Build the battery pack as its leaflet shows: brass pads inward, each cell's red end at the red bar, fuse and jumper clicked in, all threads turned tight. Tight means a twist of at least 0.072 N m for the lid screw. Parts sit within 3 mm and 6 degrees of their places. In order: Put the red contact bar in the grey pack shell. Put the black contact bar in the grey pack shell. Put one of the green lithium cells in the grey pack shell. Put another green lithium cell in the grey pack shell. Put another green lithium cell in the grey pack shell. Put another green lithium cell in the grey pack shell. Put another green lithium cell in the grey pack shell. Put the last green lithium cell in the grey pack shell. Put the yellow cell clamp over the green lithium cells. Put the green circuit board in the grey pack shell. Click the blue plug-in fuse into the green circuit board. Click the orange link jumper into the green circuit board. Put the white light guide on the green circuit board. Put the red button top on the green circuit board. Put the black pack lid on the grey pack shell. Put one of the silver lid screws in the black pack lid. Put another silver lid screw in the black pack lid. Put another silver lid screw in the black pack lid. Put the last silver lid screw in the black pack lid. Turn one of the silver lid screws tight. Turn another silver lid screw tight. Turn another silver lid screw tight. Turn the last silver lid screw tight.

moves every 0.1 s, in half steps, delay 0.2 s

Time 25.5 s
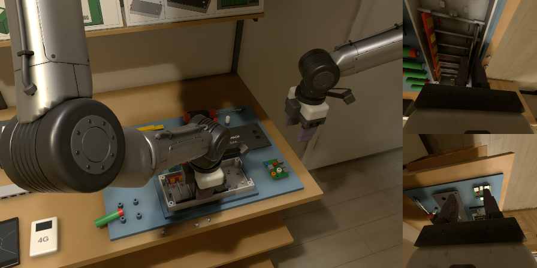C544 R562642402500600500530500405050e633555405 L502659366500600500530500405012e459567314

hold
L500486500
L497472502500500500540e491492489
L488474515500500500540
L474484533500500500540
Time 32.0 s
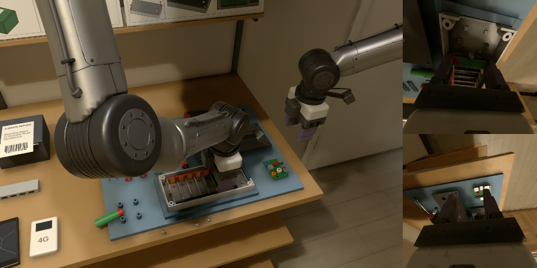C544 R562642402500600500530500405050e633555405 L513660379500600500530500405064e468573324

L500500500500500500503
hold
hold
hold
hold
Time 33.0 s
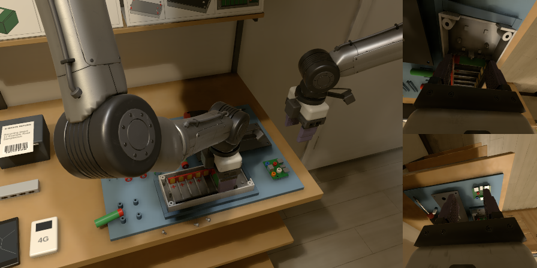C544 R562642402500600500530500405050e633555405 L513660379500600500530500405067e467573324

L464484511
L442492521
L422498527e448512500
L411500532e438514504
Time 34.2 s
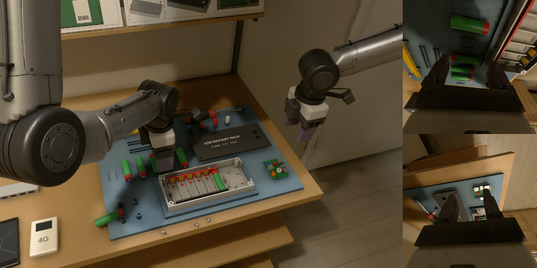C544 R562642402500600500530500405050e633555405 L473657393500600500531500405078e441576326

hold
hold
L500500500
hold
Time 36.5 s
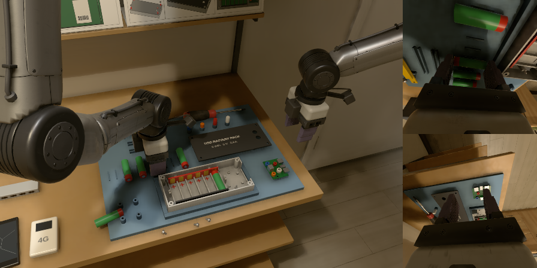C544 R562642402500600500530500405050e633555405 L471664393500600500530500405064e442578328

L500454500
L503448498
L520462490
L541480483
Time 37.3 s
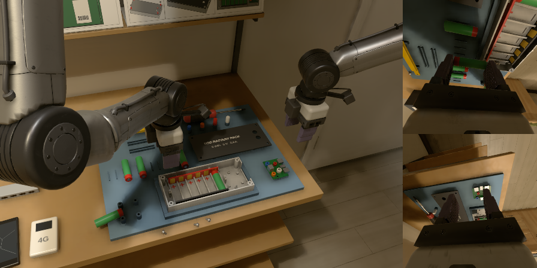C544 R562642403500600500530500405050e633555405 L485652387500600500530500405064e449574321

L584504465
L568510473
L546512480499498498500
L529508486
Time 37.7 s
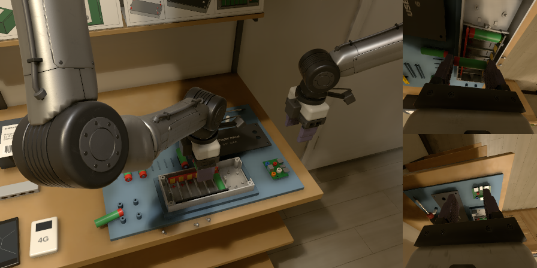C544 R563642402500600500530500405050e633555405 L505654378500600500531500405064e461571319

L513504494
hold
hold
hold
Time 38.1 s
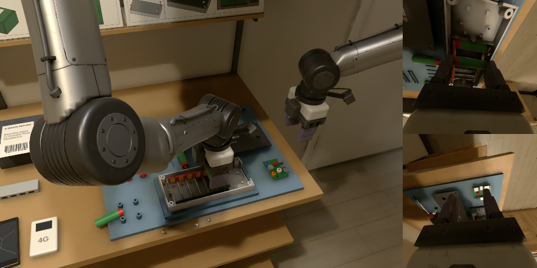C544 R562642402500600500530500405050e633555405 L507654377500600500531500405064e463570319

hold
L498510501
L498520501
L498520501
L500518500
L502516499500502500500
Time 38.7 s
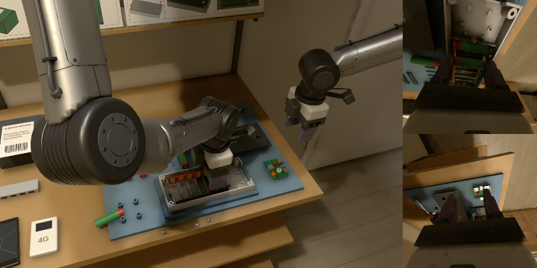C544 R562642403500600500530500405050e633555405 L507658377500600500531500405064e464571321

L502514499
hold
hold
hold
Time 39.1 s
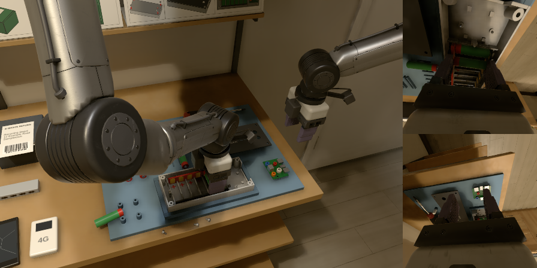C544 R562642402500600500530500405050e633555405 L507660377500600500530500405064e464572322

L500500500500500500510
L500500500500500500503
hold
hold
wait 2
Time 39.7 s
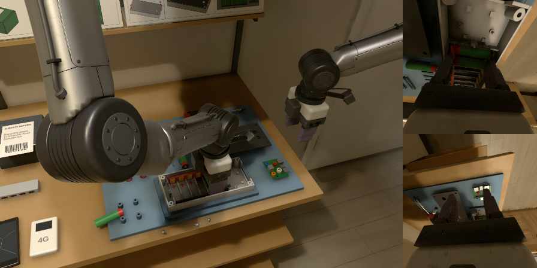C544 R562642402500600500530500405050e633555405 L507660377500600500531500405068e464572322

hold
hold
L500484500e492498495
L498470504500500500511
L485474517
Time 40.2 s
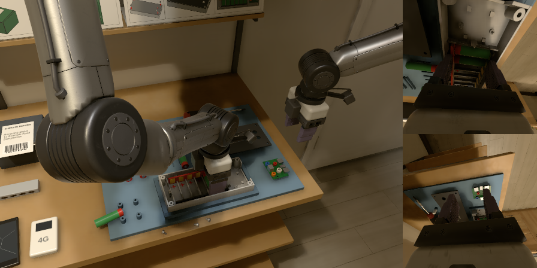C544 R562642402500600500530500405050e633555405 L507660377500600500531500405067e463572322

L470486534
L452494558
L438498573e468530535
L440504570e466532539
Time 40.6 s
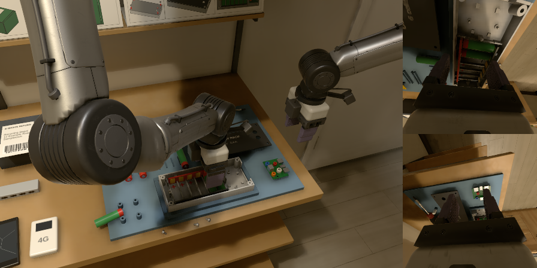C544 R563642402500600500530500405050e633555405 L503655382500600500530500405078e461573323

L450512559
L466514539500502500500
L479510523
L490506511
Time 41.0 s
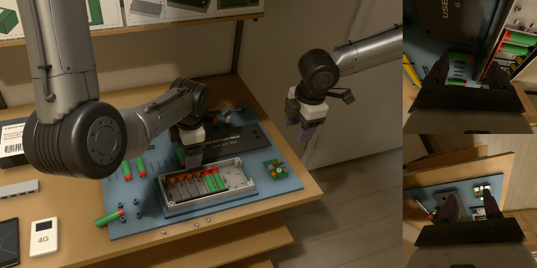C544 R562642402500600500530500405050e633555405 L491657397500600500530500405078e455579331

hold
hold
hold
hold
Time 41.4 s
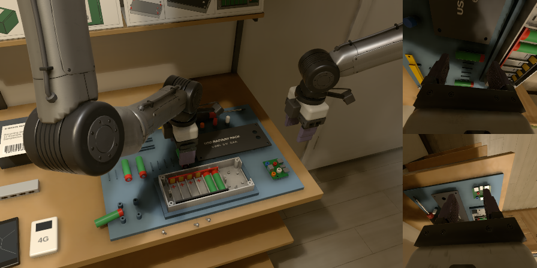C544 R562642402500600500530500405050e633555405 L489658399500600500530500404078e454580332

L500514500500498500497
L502528499
L502528499
L500520500
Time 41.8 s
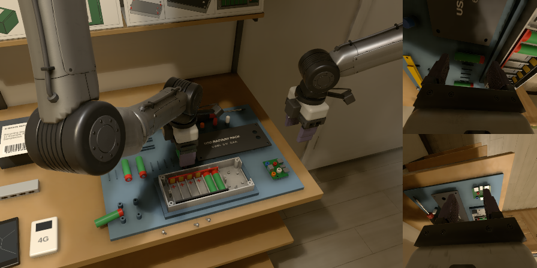C544 R562642402500600500530500405050e633555405 L489661399500600500531500405075e455580333

hold
L500502500
L500500500500500500460
L500500500500500500460
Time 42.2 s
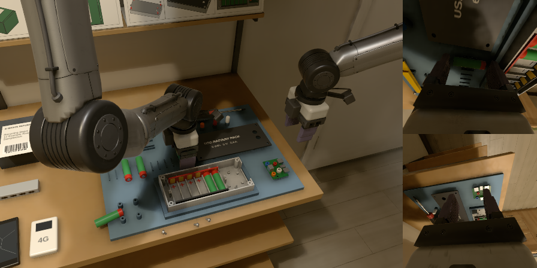C544 R562642402500600500530500405050e633555405 L489664399500600500530500405070e455581334

L500500500500500500460
L500500500500500500490
L500500500500500500490
L500500500500500500490
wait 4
L500486500e492498495
L500470500
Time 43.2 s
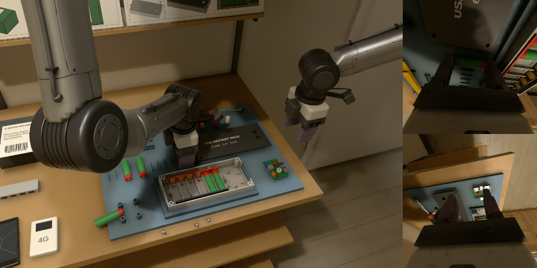C544 R562642402500600500530500405050e633555405 L489664399500600500531500405064e455581334

L499454498
L501448497500502500500
L502464496501516502500
L505484492501536502500e469504503
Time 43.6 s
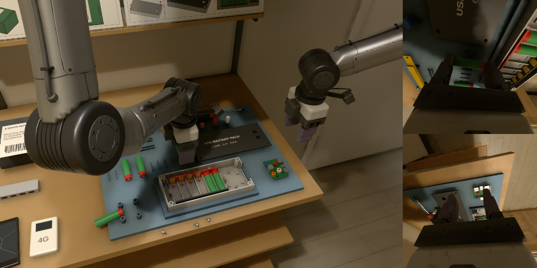C544 R562642402500600500530500405050e633555405 L489654398500600500530500405064e455579330

L508494487500558500500e449512514
L511494481500576500500e441512519
L512496478500584500500e440512525
L514500477499588498500e443512530
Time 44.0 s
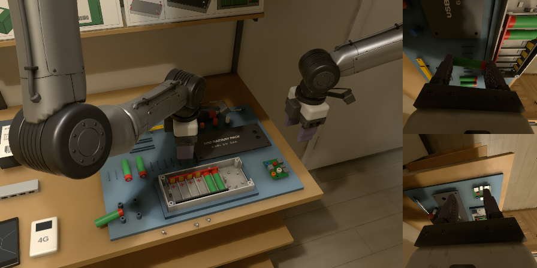C544 R562642403500600500530500405050e633555405 L491652396500600501489501401064e445581332

L512500478497588499500e448512534
L511500476498588501500e452512536
L514500477500588500500e456512538
L514500477500588500500e460510540
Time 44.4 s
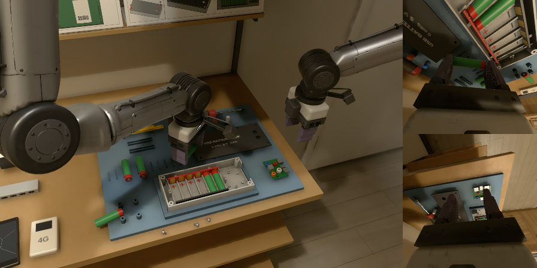C544 R562642402500600500530500405050e633555405 L493652391500600500435500424064e433583340

L512500478500588500500e466510543
L512500478500588500500e469510544
L514500477500588500500e476510547
L514500477498588501500e481508548
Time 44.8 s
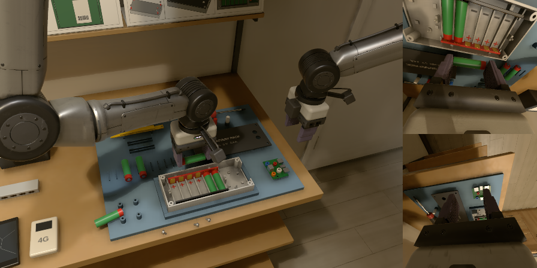C544 R562642402500600500530500405050e633555405 L496652386500600501402500482064e426586349

L512502478498588501500e484508549
L512504478500586500500e488508551
L512506478500586500500
L513508480497584499500
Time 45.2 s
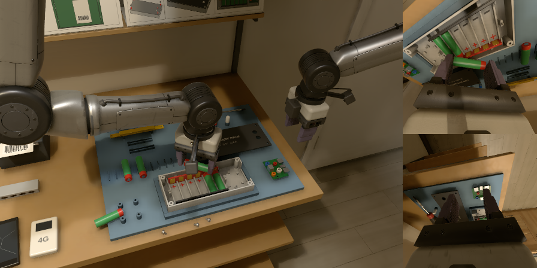C544 R562642402500600500530500405050e633555405 L499652380500600501417499555064e422587360

L511510481497572499500
L509508485500558500500
L507504488500540500500
L504502495500524500500
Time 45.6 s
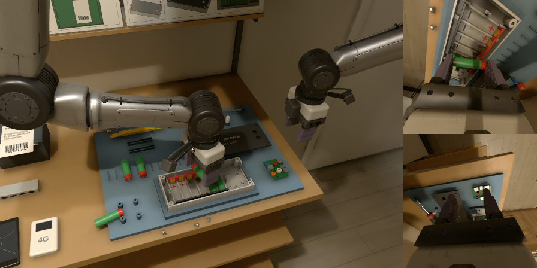C544 R562642403500600500530500405050e633555405 L502654376500600500459500591064e422589369

hold
L500500500500502500500
hold
hold
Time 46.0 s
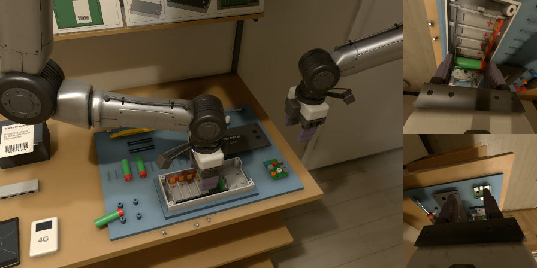C544 R562642402500600500530500405050e633555405 L502654375500600500469500595064e423589371

hold
L499510498
L499518498500502500500e503502508
L500520500
L499518503
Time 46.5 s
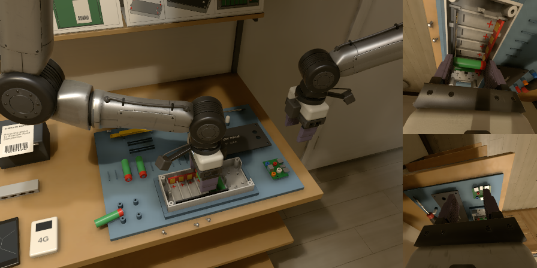C544 R562642402500600500530500405050e633555405 L502657375500600500470500595064e423589371

L500518500
L502512499
L500506500
hold
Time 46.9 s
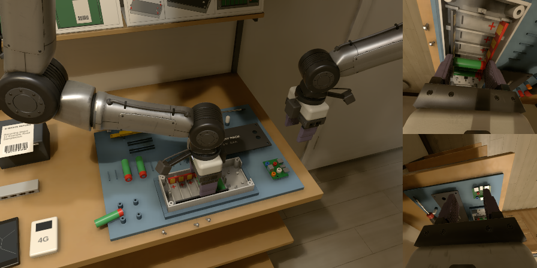C544 R562642402500600500530500405050e633555405 L502660375500600500470500595064e424590372

hold
L499500498500500500510
L500500500500500500503
L500500500
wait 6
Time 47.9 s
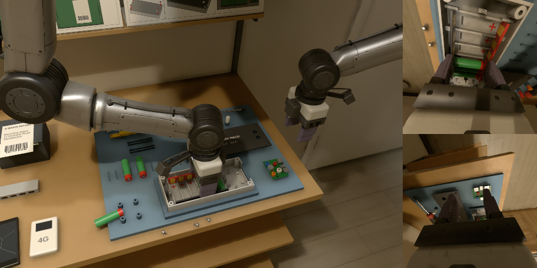C544 R562642402500600500530500405050e633555405 L502660375500600500470500595064e424590372

hold
hold
L500486500
L496472500500500500511
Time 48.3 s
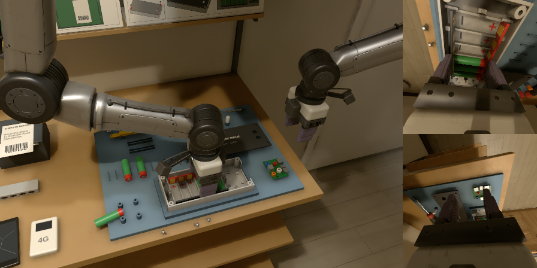C544 R562642402500600500530500405050e633555405 L502660375500600500470500595067e424590372

L478472507
L456482517
L426492529
L406498535e417468518
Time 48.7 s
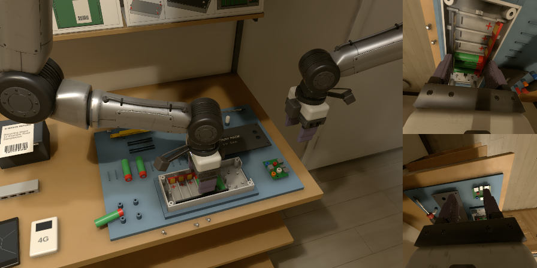C544 R563642402500600500530500405050e633555405 L499655376500600500470500595074e418588372

L396500539e413462520
L399502539e417458516
L409508533
L425512527
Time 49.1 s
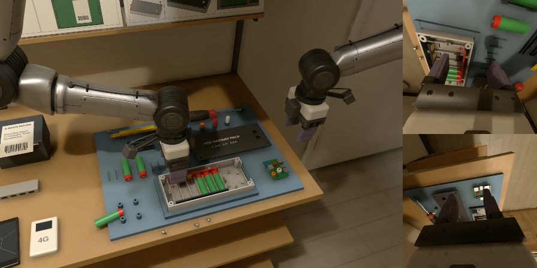C544 R562642403500600500530500405050e633555405 L478655384500600500470500595078e400580376

L448512519
L469510511
L487508506
L497504502
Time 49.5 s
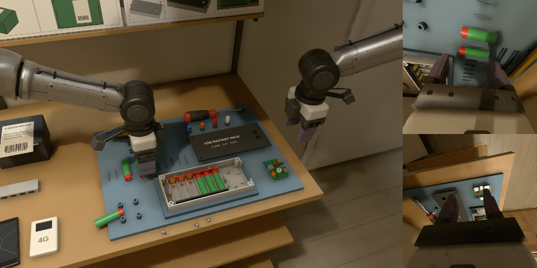C544 R562642402500600500530500405050e633555405 L463657390500600500470500595078e391574377

L500500500
hold
hold
hold
L500516500500500500497
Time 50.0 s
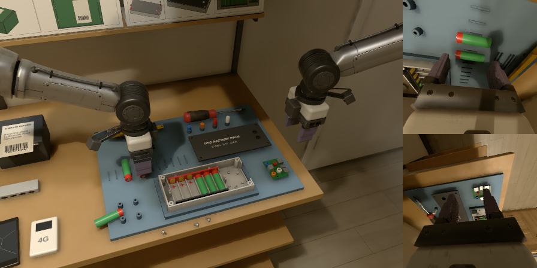C544 R562642402500600500530500405050e633555405 L463658390500600500470500595078e391574377

L500530500
L500528500
L500518500
L500508500
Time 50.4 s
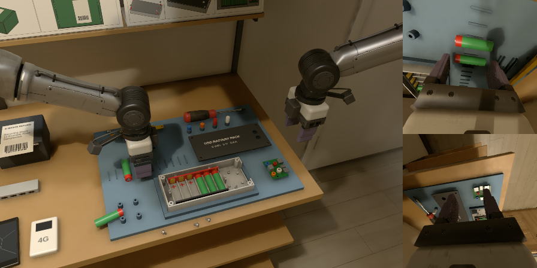C544 R563642402500600500530500405050e633555405 L463663390500600500470500595075e393575377

L501502502
hold
L500500500500500500460
L500500500500500500460
L500500500500500500460
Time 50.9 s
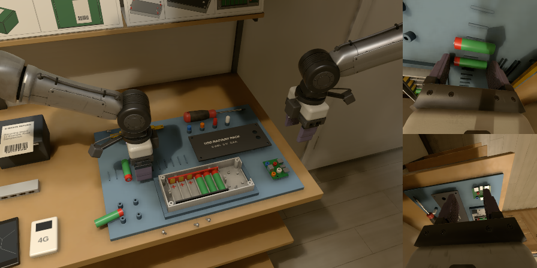C544 R562642402500600500530500405050e633555405 L463664390500600500470500595075e393576377

hold
L500500500500500500460
L500500500500500500460
L500500500500500500490
L500500500500500500490
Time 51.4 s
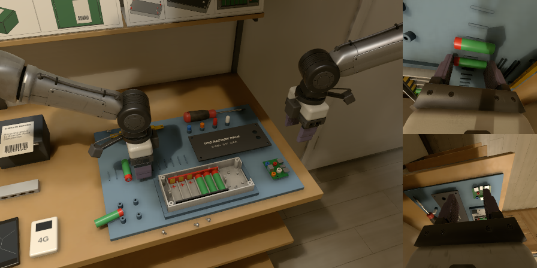C544 R562642402500600500530500405050e633555405 L463664390500600500470500595064e393576377

L500500500500500500490
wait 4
L500486500
L500470500
L498454501
L500448500500498500500e481486500
L505462497500484500500e491494494
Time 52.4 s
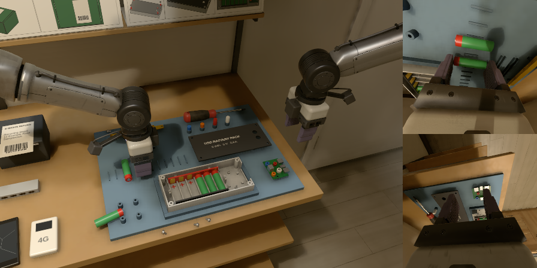C544 R562642402500600500530500405050e633555405 L463659390500600500470500595064e391574377

L515482493500466500500e506504480
L523494488500442500500
L531496485500424500500
L534498483500414500500
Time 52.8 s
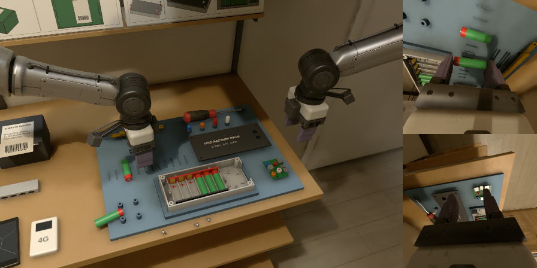C544 R562642403500600500530500405050e633555405 L465652389500600500452500588064e392574372

L535500484500412500500e540516443
L532500484500412500500e541514445
L532500484500410500500e545510440
L534500483500410500500e550508437
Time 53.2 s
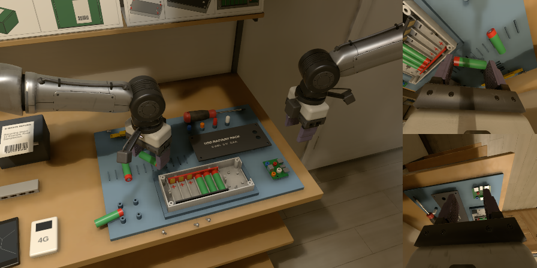C544 R563642402500600500530500405050e633555405 L472652386500600500409500541064e400578359

L535500484500410500500e554506436
L533500485500410500500e555502438
L534498483500410500500e558498439
L534498483502412499500e562496438
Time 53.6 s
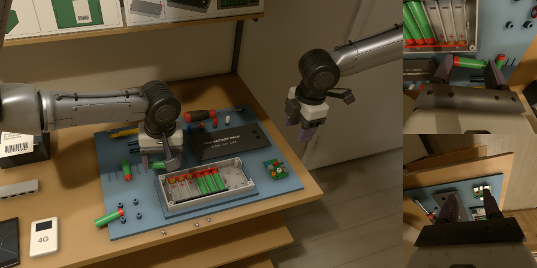C544 R562642402500600500530500405050e633555405 L479652382500600500404500473064e412579345

L534500483502412499500e565492439
R500500500 L532500484500412500500e570488443
L533500485500410500500e574484445
L533504485500412500500e576482448
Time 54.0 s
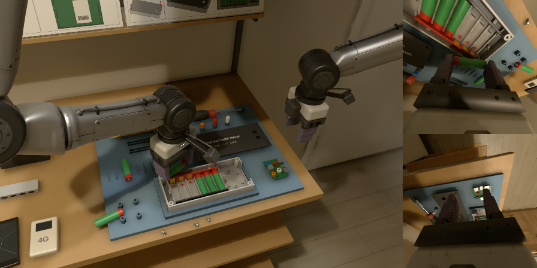C544 R562642402500600500530500405050e633555405 L487652378500600500443500418064e426578332

L532508484500418500500e575480454
L527510487500430500500e567480464
L522508490500442500500e555482474
L515506493500460500500e537488483
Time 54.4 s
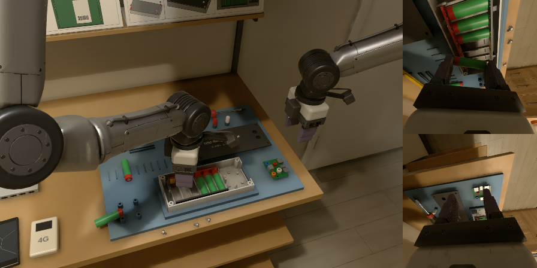C544 R563642402500600500530500405050e633555405 L494654375500600500509500400064e442573321

L508504495501476502500e522492490
Le511496495
L502500499500498500500
hold
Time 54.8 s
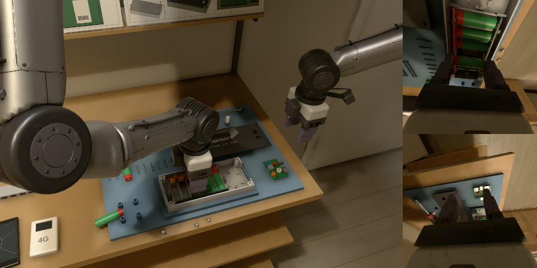C544 R562642402500600500530500405050e633555405 L497655373500600500530500405064e448572319

hold
hold
L501508502
L501518502
L501520502500498500500
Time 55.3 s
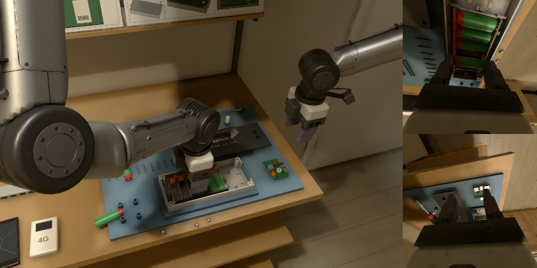C544 R562642402500600500530500405050e633555405 L497655373500600500530500405064e448572319

L500518500
L500516500
L500512500
L501506502
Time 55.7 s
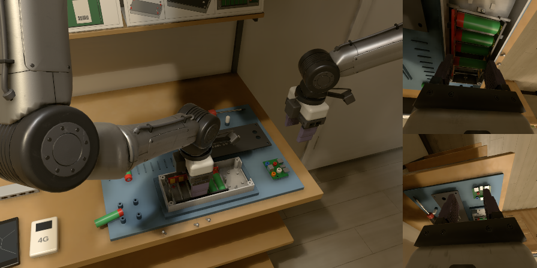C544 R562642402500600500530500405050e633555405 L497659373500600500531500405064e449573321

hold
L500500500
hold
hold
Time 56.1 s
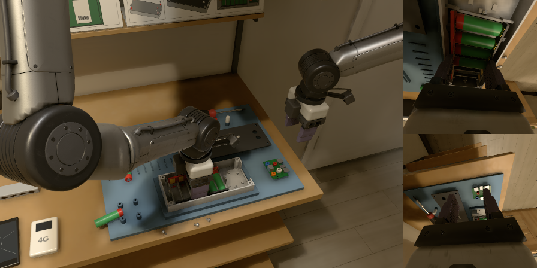C544 R562642402500600500530500405050e633555405 L497660374500600500531500405064e449573321

L500500500500500500510
L500500500500500500503
hold
hold
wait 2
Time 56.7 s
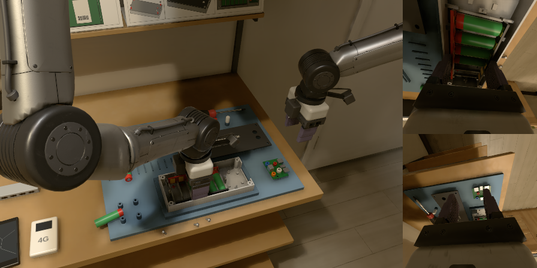C544 R562642402500600500530500405050e633555405 L497660374500600500531500405067e449573321

hold
L500484500
L497470499500500500511
L483474504e478496492
L463486512
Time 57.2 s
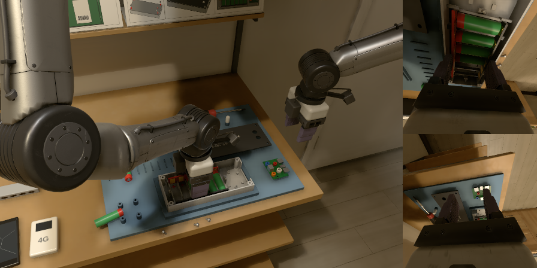C544 R562642402500600500530500405050e633555405 L497657374500600500531500405067e449572319

L436494522
L419496526
L409500528500502500500e430500510
L406500528e426500515
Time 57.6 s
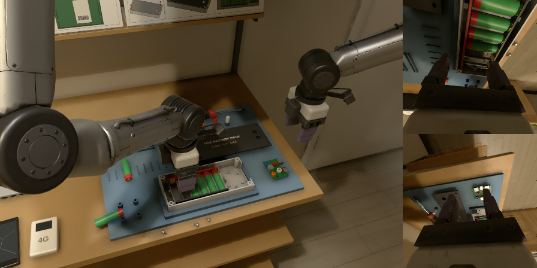C544 R562642402500600500530500405050e633555405 L482655379500600500531500405078e439572320

L407500529e430496514
L411502529e436494515
L424508523e446496516
L441514519
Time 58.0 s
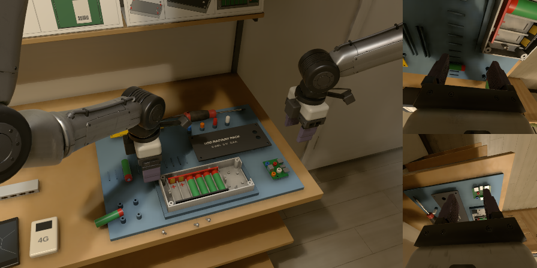C544 R562642402500600500530500405050e633555405 L464655384500600500530500405078e424571323

L460514512
L477510508
L488504503
hold
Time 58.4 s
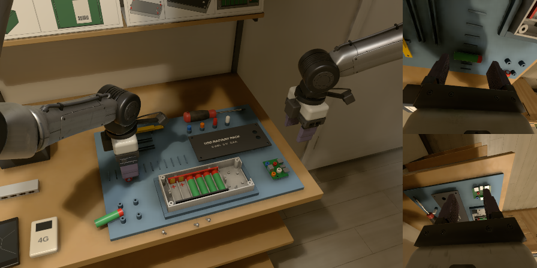C544 R562642403500600500530500405050e633555405 L454658388500600500530500405078e418571326

hold
hold
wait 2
L502516499500500500497
L502530499
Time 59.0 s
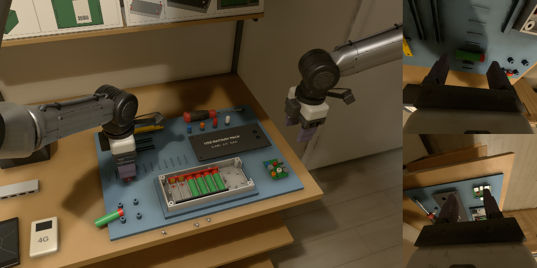C544 R562642402500600500530500405050e633555405 L454658388500600500530500405078e418571326

L502528499
L500520500
hold
hold
